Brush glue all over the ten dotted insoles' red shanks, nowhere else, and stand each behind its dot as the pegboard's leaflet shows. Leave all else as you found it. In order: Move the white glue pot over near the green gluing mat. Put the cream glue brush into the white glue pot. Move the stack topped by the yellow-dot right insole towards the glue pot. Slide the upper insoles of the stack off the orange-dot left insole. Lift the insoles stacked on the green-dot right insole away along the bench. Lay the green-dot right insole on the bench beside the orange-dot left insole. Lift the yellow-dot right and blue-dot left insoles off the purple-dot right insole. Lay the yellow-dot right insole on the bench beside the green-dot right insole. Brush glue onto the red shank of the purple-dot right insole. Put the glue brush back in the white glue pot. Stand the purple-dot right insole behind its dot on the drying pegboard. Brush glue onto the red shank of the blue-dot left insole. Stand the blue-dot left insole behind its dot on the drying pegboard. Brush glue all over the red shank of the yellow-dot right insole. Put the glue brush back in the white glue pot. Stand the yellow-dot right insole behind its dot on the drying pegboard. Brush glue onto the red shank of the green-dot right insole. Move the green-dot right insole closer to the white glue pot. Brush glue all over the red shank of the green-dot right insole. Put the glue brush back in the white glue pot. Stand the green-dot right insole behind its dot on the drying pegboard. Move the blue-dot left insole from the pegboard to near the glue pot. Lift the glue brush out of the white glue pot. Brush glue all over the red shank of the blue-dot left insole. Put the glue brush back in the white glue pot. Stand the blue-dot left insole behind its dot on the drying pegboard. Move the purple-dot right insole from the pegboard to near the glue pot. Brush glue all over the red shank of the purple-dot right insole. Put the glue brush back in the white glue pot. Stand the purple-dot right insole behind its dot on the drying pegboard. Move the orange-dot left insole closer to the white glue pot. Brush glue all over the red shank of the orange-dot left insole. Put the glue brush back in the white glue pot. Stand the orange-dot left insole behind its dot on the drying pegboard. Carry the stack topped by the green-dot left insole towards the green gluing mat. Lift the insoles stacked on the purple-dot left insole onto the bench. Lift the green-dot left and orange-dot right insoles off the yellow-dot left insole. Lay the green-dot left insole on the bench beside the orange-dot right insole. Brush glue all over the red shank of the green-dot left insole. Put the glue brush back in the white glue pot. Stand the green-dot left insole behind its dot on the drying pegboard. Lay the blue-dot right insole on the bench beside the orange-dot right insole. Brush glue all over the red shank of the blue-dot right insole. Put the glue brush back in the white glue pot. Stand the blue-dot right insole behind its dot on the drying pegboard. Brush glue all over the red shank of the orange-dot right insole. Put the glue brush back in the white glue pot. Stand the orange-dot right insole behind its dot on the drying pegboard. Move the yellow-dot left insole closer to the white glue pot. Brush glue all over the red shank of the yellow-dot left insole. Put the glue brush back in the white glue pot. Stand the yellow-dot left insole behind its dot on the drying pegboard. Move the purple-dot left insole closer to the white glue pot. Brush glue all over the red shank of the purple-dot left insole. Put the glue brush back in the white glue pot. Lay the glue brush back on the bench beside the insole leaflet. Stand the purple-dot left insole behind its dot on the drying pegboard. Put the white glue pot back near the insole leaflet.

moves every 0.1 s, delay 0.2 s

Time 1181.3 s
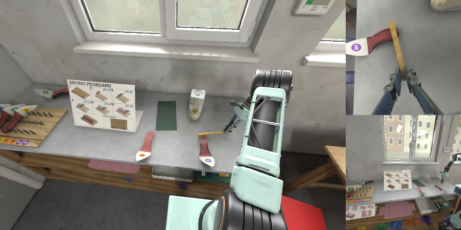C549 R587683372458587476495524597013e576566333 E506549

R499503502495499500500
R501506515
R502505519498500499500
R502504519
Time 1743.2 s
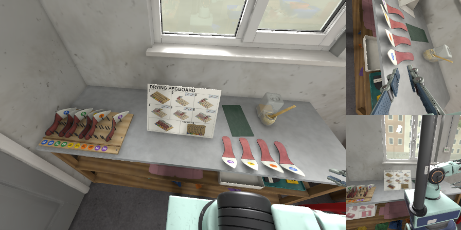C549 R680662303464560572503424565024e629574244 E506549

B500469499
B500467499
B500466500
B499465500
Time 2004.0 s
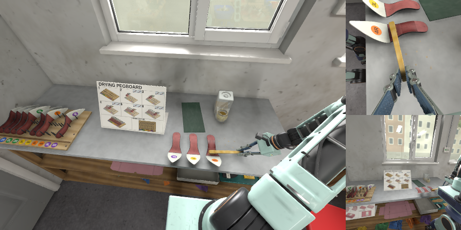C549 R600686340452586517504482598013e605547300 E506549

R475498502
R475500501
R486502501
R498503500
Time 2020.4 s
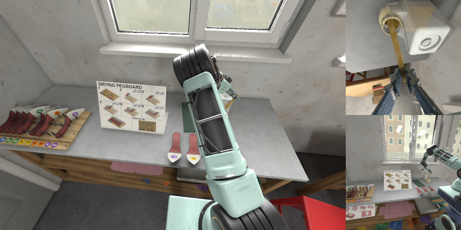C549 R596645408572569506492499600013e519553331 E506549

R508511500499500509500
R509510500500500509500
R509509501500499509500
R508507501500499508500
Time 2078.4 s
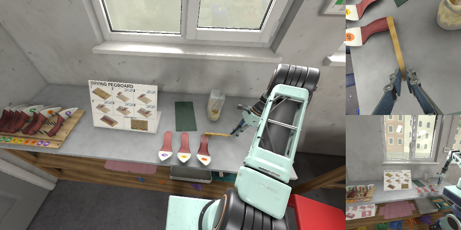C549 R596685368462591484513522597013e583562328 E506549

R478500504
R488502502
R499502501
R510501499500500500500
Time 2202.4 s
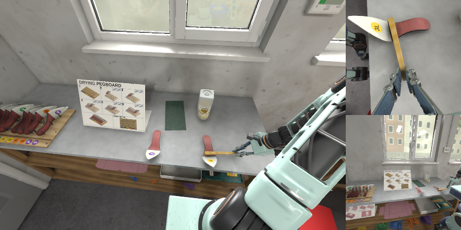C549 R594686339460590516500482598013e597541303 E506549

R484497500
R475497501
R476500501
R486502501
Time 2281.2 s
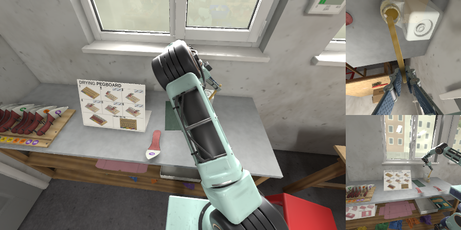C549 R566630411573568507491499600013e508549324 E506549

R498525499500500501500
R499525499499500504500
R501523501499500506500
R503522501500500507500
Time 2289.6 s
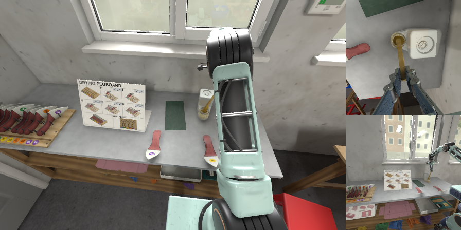C549 R567638411523597501497500600013e537543328 E506549

R499498500500500499500
R499498500
R499498500500500499500
R499498500
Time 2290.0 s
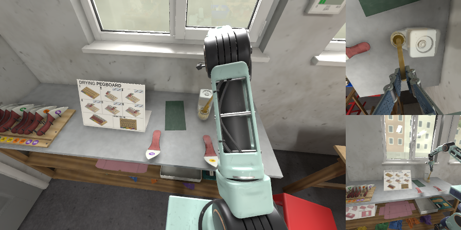C549 R567636411525597501497500600013e535543328 E506549

R499498500
R499498500
R499498500500500499500
R499498500
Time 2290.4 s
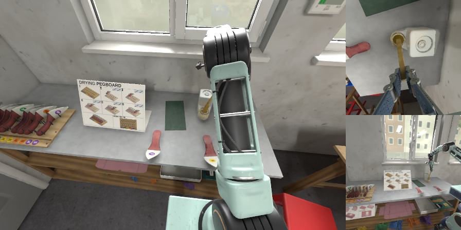C549 R567635411526597501497500600013e534542327 E506549

R499498500
R499497500
R498497500500500499500
R498498500
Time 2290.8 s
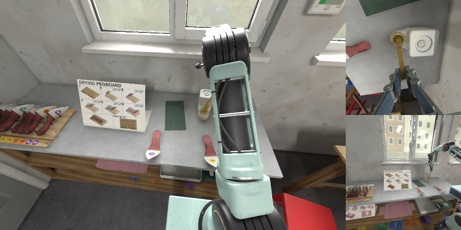C549 R566634411527596501497500600013e534542327 E506549

R499499500
R500498500
R499498500500500499500
R499498500
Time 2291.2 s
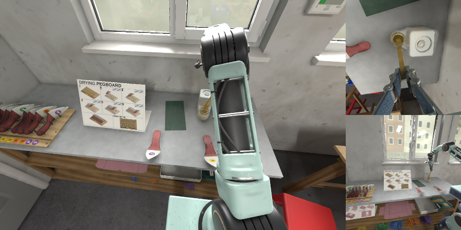C549 R566633411528596501497500600013e533542327 E506549

R499498500
R500497500
R499497500500500499500
R499498500
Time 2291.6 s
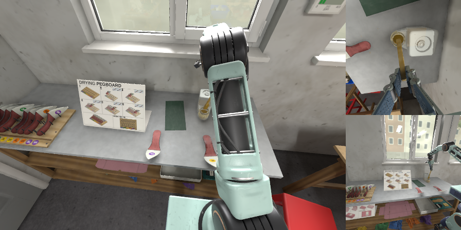C549 R565633411529596501497500600013e533542327 E506549

R499498500500500499500
R499498500
R499498500
R499498500500500499500
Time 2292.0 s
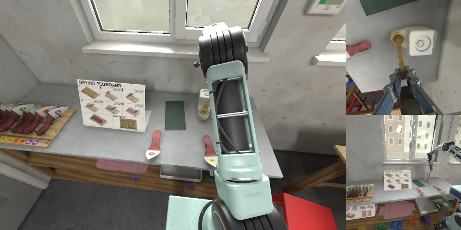C549 R565631411530595501497500600013e532541326 E506549

R499497500
hold
R499498500
R499498500500500499500
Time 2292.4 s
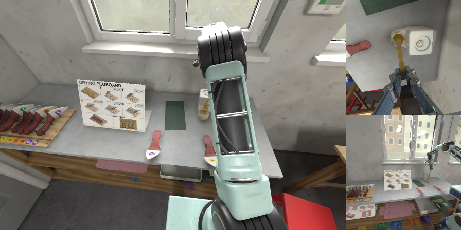C549 R564630411531595501497500600013e531541326 E506549

R499496500
R499495498500500500500
R504496491499500506500
R509499483499500512500
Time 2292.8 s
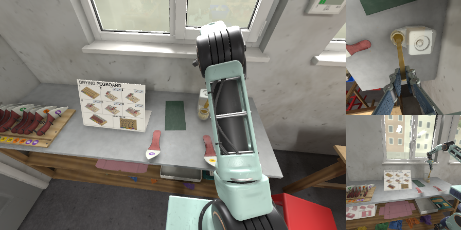C549 R564629411532595501497500600013e531541326 E506549

R514506477499500516500
R514513474499500518500
R514518472499499519500
R514519472499499519500
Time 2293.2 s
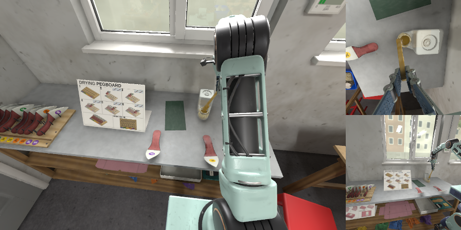C549 R567630405517598500497501600013e538535322 E506549

R514520473499500519500
R515522473499500519500
R515524473499500519500
R514525472499500519500
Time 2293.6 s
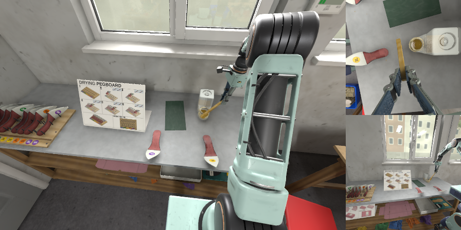C549 R574639391485599498496501600013e554532319 E506549

R514526472500499519500
R515528473500499519500
R515530473499500518500
R514531473499500518500
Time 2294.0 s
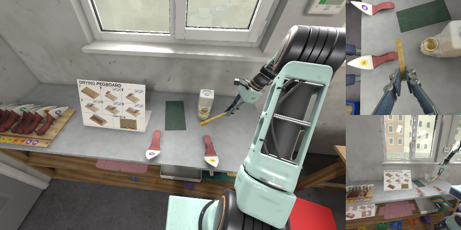C549 R581650379458591497494501600013e571537318 E506549

R514531473500500518500
R515534472499500519500
R515535472499500519500
R514536473500500518500
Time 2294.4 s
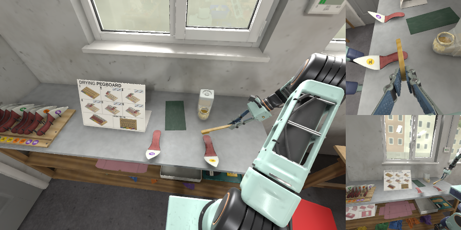C549 R587664367434575496494501600013e589551318 E506549

R511528479500500513500
R507520486500500509500
R503510494500500504500
R501504498
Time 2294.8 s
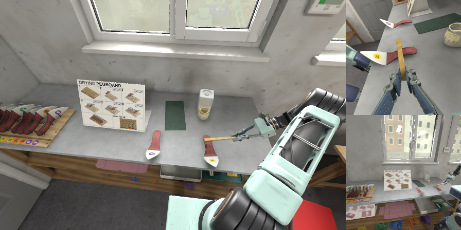C549 R592676358419558495494500600013e605574316 E506549

hold
hold
hold
hold
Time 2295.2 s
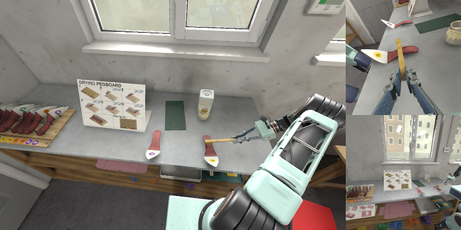C549 R594679356417555495494500600013e607578316 E506549

hold
hold
R501502495505500500500
R502505488510500500500
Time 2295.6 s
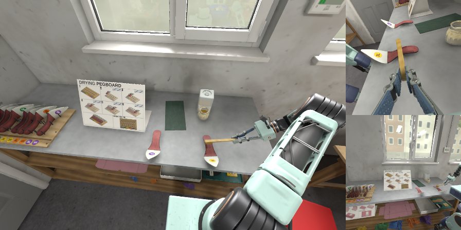C549 R593679356417555495494500600013e607578316 E506549

R503506483514500500500
R503507481516500500500
R502507482515500500500
R502507486512500500500
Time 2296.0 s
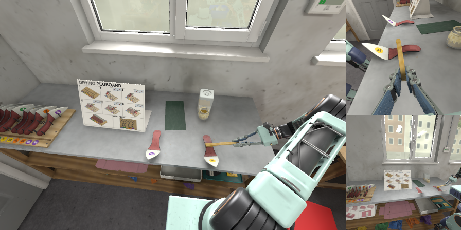C549 R594681352417556502494487599013e610575311 E506549

R502509492507499500500
R499511497
R490509500
R484504500
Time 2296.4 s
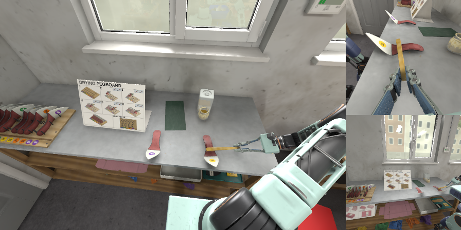C549 R595684346417554512494469595013e616574304 E506549

R489502499
R499502500500501499500
R510501500
R517500501500500499500
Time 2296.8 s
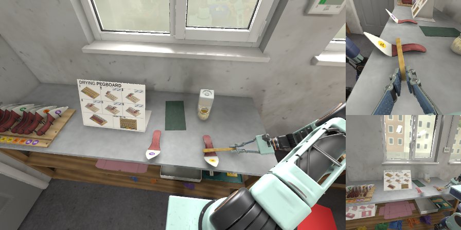C549 R591687346417554512494469595013e615574305 E506549

R521500501500500499500
R518500500
R503498499
R487497500
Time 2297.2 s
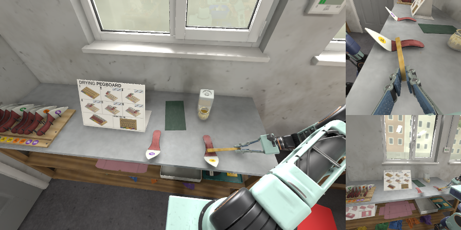C549 R597687346418555512494469595013e616576304 E506549

R478498500
R478500499
R488501500
R499502500500500499500
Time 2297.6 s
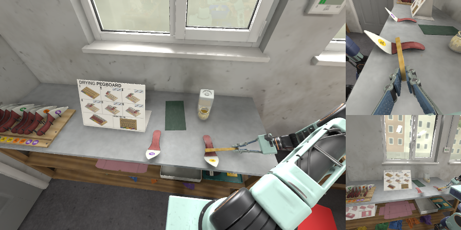C549 R594686346418555513494469595013e616574304 E506549

R510502500
R517501500
R521500501
R519500501
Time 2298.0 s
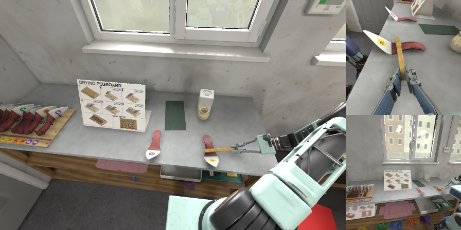C549 R593687346418556513494469595013e615573305 E506549

R503498500500501499500
R486497499
R478498499
R479500500
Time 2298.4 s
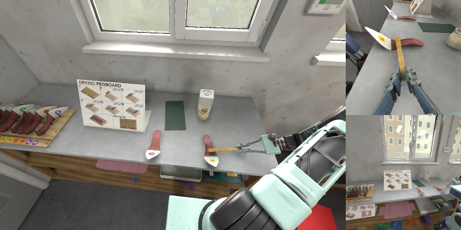C549 R597687346419557513494469595013e616575304 E506549

R488502500
R500502500
R510501500500500500500
R518500501500500499500
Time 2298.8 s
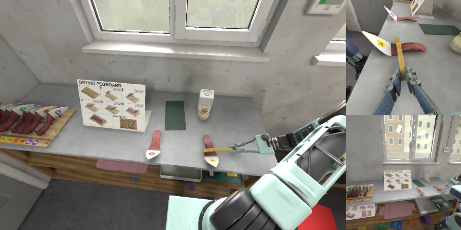C549 R591687346419557513494469595013e615571304 E506549

R521500501
R518500500
R502499499
R487497499
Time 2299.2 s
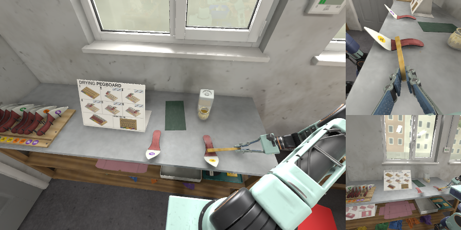C549 R598687346419557513494469595013e616574304 E506549

R479498500500500499500
R479500500
R488501500500500500500
R499502500
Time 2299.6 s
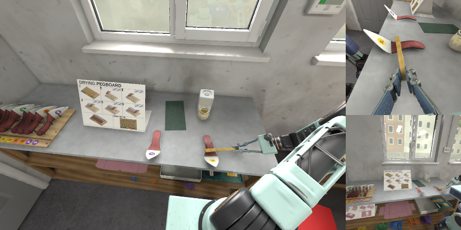C549 R592686346420558513494469595013e615571304 E506549

R510502500500500500500
R517501500500501499500
R520500501
R518499501500500499500
